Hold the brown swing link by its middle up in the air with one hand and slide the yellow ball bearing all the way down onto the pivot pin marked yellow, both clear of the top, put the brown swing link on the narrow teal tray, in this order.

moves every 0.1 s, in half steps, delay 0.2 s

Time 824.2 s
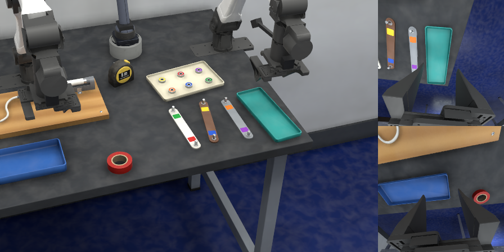C539 R423736552501600500594499533075 L563740601500600499594500534075

hold
R512502515502504499500 L492502497
R533504537506510500460 L482506492503502501472
R555504560508516499500 L470512488
R572504578511520500500 L462516484504504500500
R578506588513524499500 L457518482504504500500
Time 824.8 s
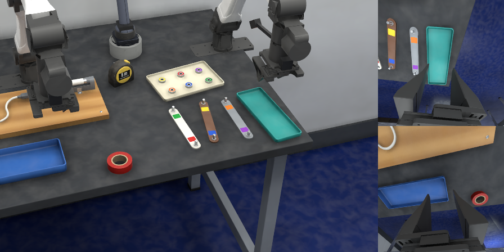C539 R428737558501600503596498528035 L560741600499600500594501533047

R581506591513526499500 L454518481504504500500
R583506595513526499500 L454516479504504500500
R585508594513524499500 L455514478504504500500
R585508596515524499500 L455516476504504500500
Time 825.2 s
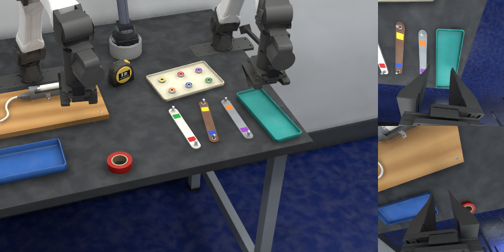C539 R443738574502599511599497513035 L551744597499600503595500530047

R585508594515524499500 L454516479504502500500
R583508595513526499500 L452518480506502500500
R581510595513526499500 L451516482506504500500
R578514592513526499500 L451516482506504500500
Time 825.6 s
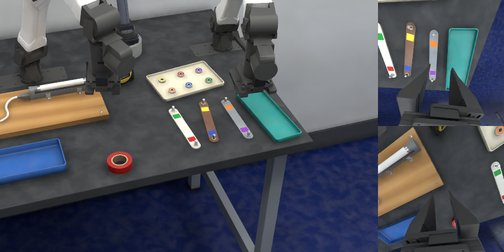C539 R459740592504598519600496496035 L543747593499600505596500527047

R575520591515526499500 L452514482504504500500
R573524592515526499500 L454516481505504502500
R572528595515524499500 L454516481507504502500
R570530595515524499500 L452518482
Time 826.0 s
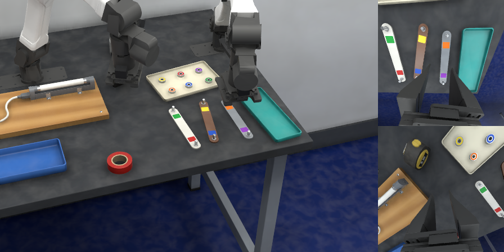C539 R473744609509596526598497479035 L534750589498600508597500524047

R571536597515526501500 L451518482506502500500
R560534584513524501500 L456516485504504500500
R544528565511518500500 L466512489505504502500
R526518541506510500500 L479508495
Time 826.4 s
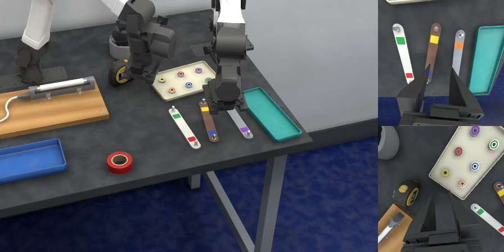C539 R486750626514594533593499464035 L525753585499599511598499522047

hold
hold
L497500503502498499500
hold
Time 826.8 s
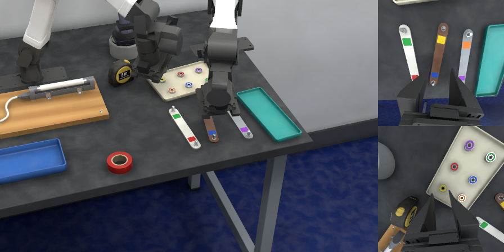C539 R489752631515593534592499460035 L523754584498599512598499521047

hold
R503510503504506499500 L497516499507498502500
R508524505508514493500 L492542497513498506500
R511534507509516490500 L489554498517498506500
R508536505508512493500 L491548504
R506532504505508496500 L495534510513500501500
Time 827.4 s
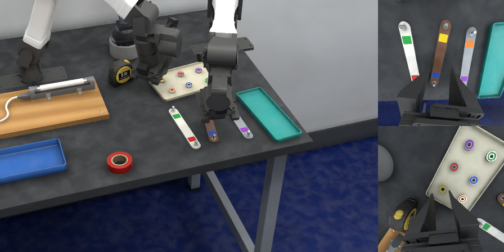C539 R490756632520591536589498455035 L521760582496599515598501521047

R504528505 L499522513
R503520503502502499500 L498516511
hold
R501502502502500499500
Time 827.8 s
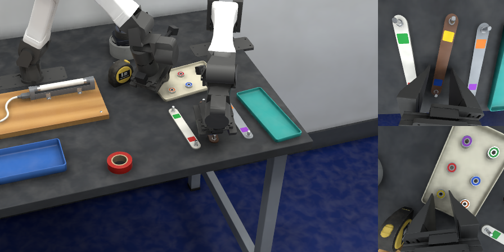C539 R491761632523590537588497452035 L521765582495598518598501521047

hold
R501500502502500499465 L499506509506500498460
L499506509506500498460
L499506509504500500460
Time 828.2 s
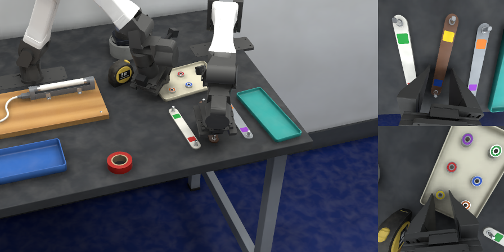C539 R491761632523590537588497452035 L521765582495598518598501521047

L499506509504500500500
L502508510506500498460
L501506508504500499475
L500506506
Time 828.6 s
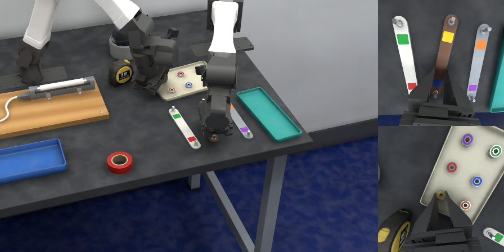C539 R491761632523590537588497452021 L521765582495598518598501521024

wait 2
R505474492500504500500 L506504515506494500500
R511448479500508500500 L514502527511486502500
R519434459500510500500 L523504543519476504500
R522438445500512500500 L533506554521468505500
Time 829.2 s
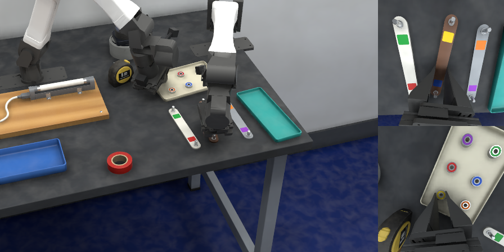C539 R492757631524590537587497450021 L522765584493598520597501525024

R523442436500514500500 L537506559524464506500
R520448441500512500500 L536502557521464505500
R512462459500508500500 L524476542510472503500
R505478479500506500500 L511448528498480501500
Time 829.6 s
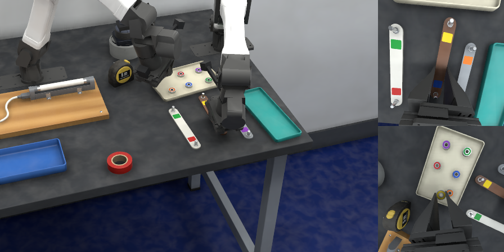C539 R496747621527590534583497444021 L527765593484594530590501543024

R498484490500506500500 L494436519495476498500
R496480491500508500500 L482446515497468499500
R497472486500512500500 L480464503501460497500
R496468484500514500500 L481478488502458499500
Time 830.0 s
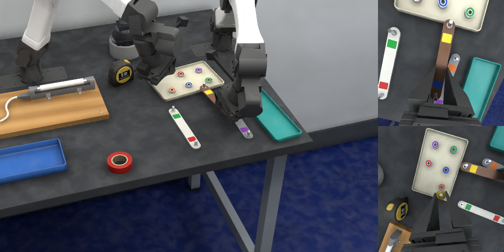C539 R497743617528590533580497440021 L529757598480594528583500556024

R498470484500514500500 L480476486503456501500
R501474485498512501500 L479470495501458502500
R511484485498510501500 L478470504501466504500
R520494486 L482476505501474504500
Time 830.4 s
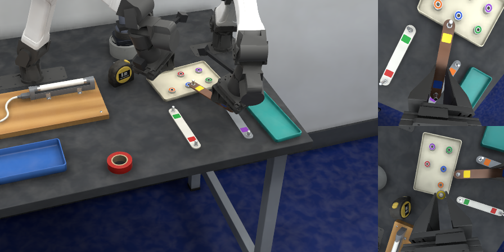C539 R496737614531590531575497433021 L525752596474594521563499578024

R523500487500506500500 L486484503
R517504489 L490490502501492502500
R511504494
hold
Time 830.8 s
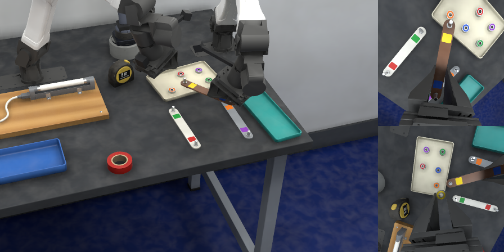C539 R500736612533590529572496431021 L523750596472594519554499584024

hold
hold
R514516497499500498500
R526528496500500494500
R530530495502502493500
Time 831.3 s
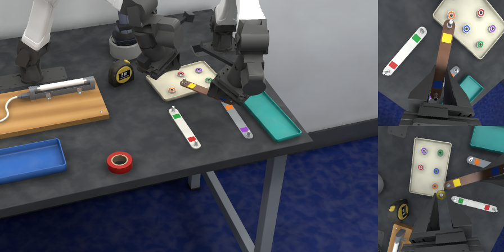C539 R501736612533590530572496431021 L523750596472594519553499585024

R523524498502502493500
R517518500
R513514499501500497500
hold
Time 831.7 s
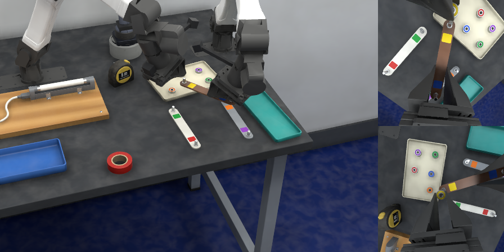C539 R505741611536589529572493431021 L523750596472594519553499585024

hold
hold
R504498500503500497500
R506496500504500494500
